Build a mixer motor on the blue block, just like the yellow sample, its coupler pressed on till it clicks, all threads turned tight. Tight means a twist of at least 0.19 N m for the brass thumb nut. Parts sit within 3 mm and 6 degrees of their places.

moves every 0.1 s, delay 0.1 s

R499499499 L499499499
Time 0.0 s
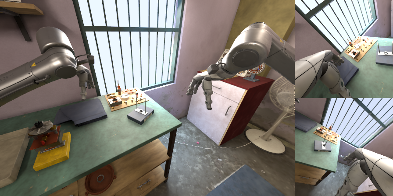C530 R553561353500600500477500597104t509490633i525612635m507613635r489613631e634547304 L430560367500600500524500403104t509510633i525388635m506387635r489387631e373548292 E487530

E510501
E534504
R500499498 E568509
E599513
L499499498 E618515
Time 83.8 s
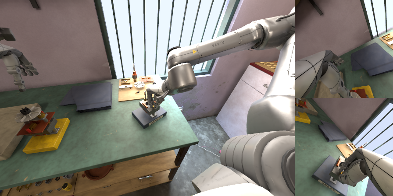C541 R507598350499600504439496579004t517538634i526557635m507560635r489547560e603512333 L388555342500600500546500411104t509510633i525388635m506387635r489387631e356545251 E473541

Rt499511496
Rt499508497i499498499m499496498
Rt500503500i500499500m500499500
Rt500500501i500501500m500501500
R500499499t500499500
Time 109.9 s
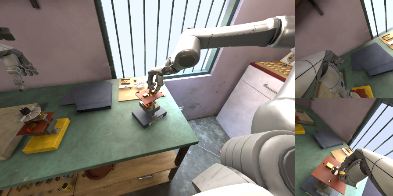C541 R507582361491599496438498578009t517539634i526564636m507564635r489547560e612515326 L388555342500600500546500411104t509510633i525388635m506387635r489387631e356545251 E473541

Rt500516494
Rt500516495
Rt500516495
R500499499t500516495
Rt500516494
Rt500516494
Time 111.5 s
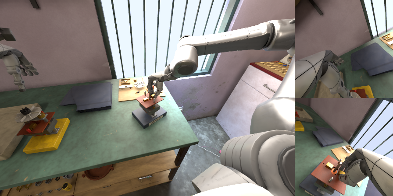C541 R507591361491599496439497579009t517539634i526564636m507564635r489547560e610515328 L388556342500600500546500411104t509510633i525388635m506387635r489387631e356545251 E473541

R500509498501500499500t500516495
R500505499t500516494
R500502499t500516494
Rt500516494
Rt500516495
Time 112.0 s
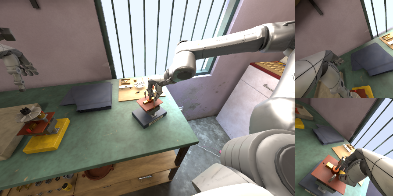C541 R507594361492600497439497579009t517539634i526564636m507564635r489547560e609516329 L388555342500600500546500411104t509510633i525388635m506387635r489387631e356545251 E473541

Rt500516495
Rt500516495
Rt500512496i499493497m500495498
Rt500504499i500498499m500498499
R500499499500501500500t500499500i500501500m500501500
hold
R500498499i500501500m500501500
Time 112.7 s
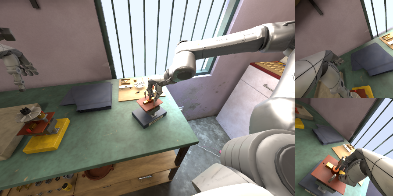C541 R507594361492600497439497579011t516537634i526564635m507564635r489547560e609516329 L388555342500600500546500411104t509510633i525388635m506387635r489387631e356545251 E473541

Rt500499500i500501500m500501500
R501498499t500497500i500503500m500503500
R504496502t499495499i500504500m500504500r500499503
R508492505t499496500r500499506
R511488507
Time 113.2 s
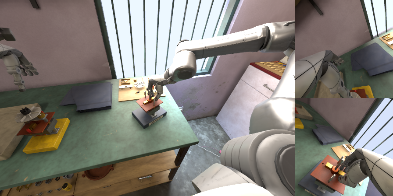C541 R508593362492600497439497579018t516534634i526568636m507568635r489546561e610516329 L388556342500600500546500411104t509510633i525388635m506387635r489387631e356545251 E473541

R511487509r501499506
R508494516500504500500r501498505
R505505524501509499500
R504515534501514498500r500499502
R504520542501517497500e476498522
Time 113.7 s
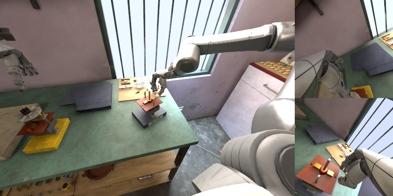C541 R513590370492600498444497583022t515531634i526569636m507569635r490544570e612516327 L388555342500600500546500411104t509510633i525388635m506387635r489387631e356545251 E473541

R505523545501518496500e471499525
R505523544502519496500e469502526
R504522541502518497500e470504525
R503519537502516497500
R503514527502512497500
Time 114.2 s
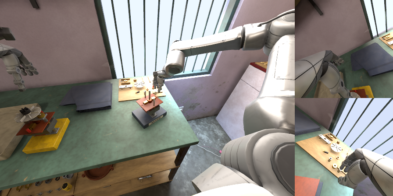C541 R515602393497600500473499596022t515531635i526569636m507569635r489543571e599517338 L388555342500600500546500411104t509510633i525388635m506387635r489387631e356545251 E473541

R502507516502507498500
R501503507501504499500
hold
hold
hold
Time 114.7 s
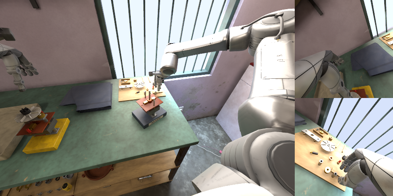C541 R516607402500600501486499599022t515531635i526569636m507569635r489543571e593519343 L388555341500600500546500411104t509510633i525388635m506387635r489387631e356545251 E473541

hold
R495502499t500501500i500499500m500499500
R491507498
R492512498t500501500
R495515498
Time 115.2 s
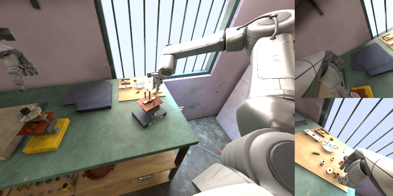C541 R514610401500600501486499599020t516532634i526569636m507569635r489543571e590520345 L388556341500600500546500411104t509510633i525388635m506387635r489387631e356545251 E473541

R497515498
R499511499
R500506499
hold
hold
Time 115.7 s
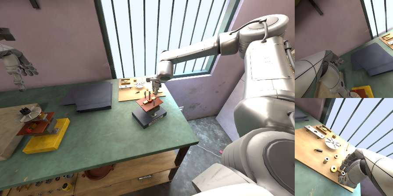C541 R513615401500600501486499599020t516532634i526568636m507568635r489543571e588522347 L388555341500600500546500411104t509510633i525388635m506387635r489387631e356545251 E473541

hold
R500499499
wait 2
Rt501504500i500496500m500497500
Rt501505500i500495500m500496500
Rt501505500i500494500m500496500
Rt501505500i500494500m500495500
Rt501505500i500494500m500495500
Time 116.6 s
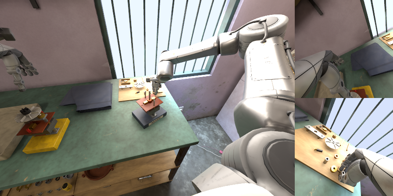C541 R513615401500600501486499599010t516537635i526563636m507564635r489543571e588522347 L388556341500600500546500411104t509510633i525388635m506387635r489387631e356545251 E473541

Rt501505500i500494500m500495500
Rt500503499i499498499m500499500
Rt501507497i499497498m499498498r500500499
Rt501511496i498496498m499496498r500500497
Rt501512496i499494498m500495498
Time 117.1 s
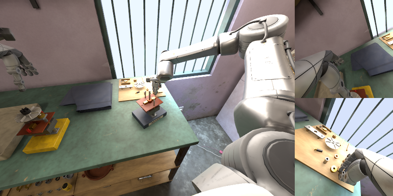C541 R513615401500600501486499599005t517540634i526560636m507562635r489543570e588522347 L388556341500600500546500411104t509510633i525388635m506387635r489387631e356545251 E473541

R500496498t501511497m500495498r500500497
R500492498t501510497r500500497
R498486495501501500500t500510497i498494498m500494497r500500497
R495482488t500510497r500500497
R492477480500503500500t500510497r500501497
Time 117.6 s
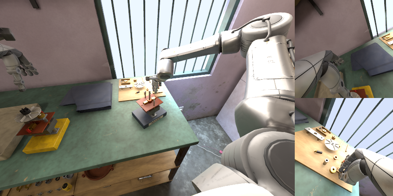C541 R512611399500600502487498599003t517541634i526559636m507561635r489543565e589520345 L388556341500600500546500411104t509510633i525388635m506387635r489387631e356545251 E473541

R489471473500504500500t500511497r500501497
R486467469500504500500t500511496e494482496
R485464466500505500500t500511496m499495498r500501498e491480496
R484464465500505500500t500511496e489481497
R484464465500505499500t500511497r500501499
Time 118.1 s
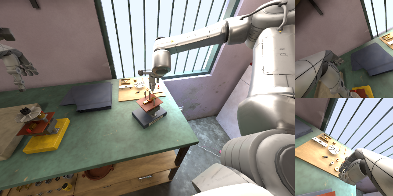C541 R505594384499600503495497600003t517541634i526559636m506561635r489545561e587511343 L388555341500600500546500411104t509510633i525388635m506387635r489387631e356545251 E473541

R485464465500505499500t500510497r500502499
R485464465500505499500t500510497
R486468468499504499500t500510497
R488474473499503500500t500510497
R491483480500503500500t500510497
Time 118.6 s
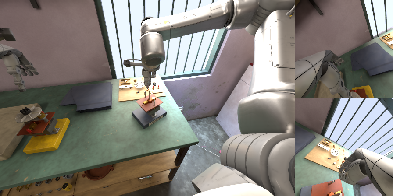C541 R498577367500600504503496600003t517541634i526559636m506561635r489547560e581502341 L388556342500600500546500411104t509510633i525388635m506387635r489387631e357545251 E473541

R495493486t500510497
R497502492t499510496
R499507496t499510496
R500507499t499510497e495500502
R501504500t499510497
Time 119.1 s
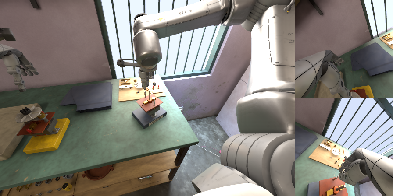C541 R496578364500600504504496600003t517541634i526559636m506561635r489547560e578500341 L388556342500600500546500411104t509510633i525388635m506387635r489387631e357545251 E473541

Rt499510497
Rt499510497
Rt499510497
R500499499t499510497
Rt499510497
Rt498510497
Rt498510496
R501500498t498510496
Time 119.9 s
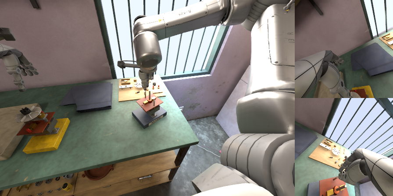C541 R496578364500600504504496600003t517541634i526559636m506561635r489547560e578500341 L388556341500600500546500411104t509510633i525388635m506387635r489387631e357545251 E473541

R501501498501501501500t498510497
R500501498502501502500t498510497
R500502498t498510497
R501503499t498510497
R501503499t498510497
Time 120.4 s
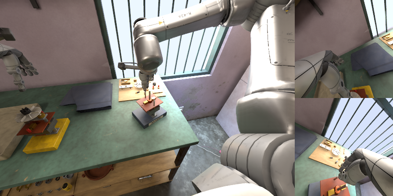C541 R496579363498600505505495600003t517541634i526559636m506561635r489547560e578501341 L388556341500600500546500411104t509510633i525388635m506387635r489387631e357545251 E473541

R500503499t498510497
R500503499t498510496
Rt497510496
Rt497510496
Rt497510497
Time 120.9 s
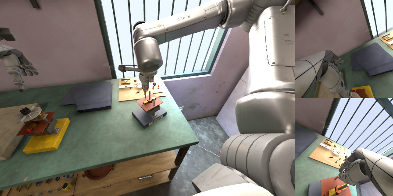C541 R496581363498600505505495600003t517541634i526559636m506561635r489547560e577501342 L388556341500600500546500411104t509510633i525388635m506387635r489387631e357545251 E473541

Rt497510497
Rt497510497
R500502499t497510497i499495498
R501507499t497510497
R501514499t497510496
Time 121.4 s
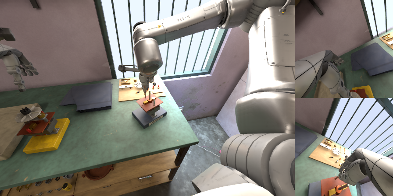C541 R496582363498600505505495600003t517541634i526558635m506561635r489547560e577502343 L388555342500600500546500411104t509510633i525388635m506387635r489387631e357545251 E473541

R500519499t497510496m500495497
R500519498t496510496
R501515498501499500500t496510497
R501510499t496510497
R500504499t496510497m500495498
